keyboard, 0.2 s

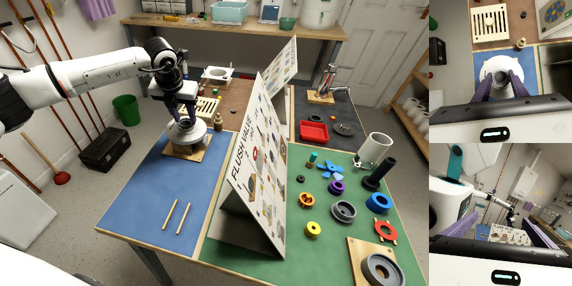R 258 71 32, -84 7 53, 50 -27 82, 128. L -99 404 546, 9 93 35, 97 0 -23, 47. Base. Camera 524, 0 69 73, 100 0 0

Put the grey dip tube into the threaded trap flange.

L> f2 x10
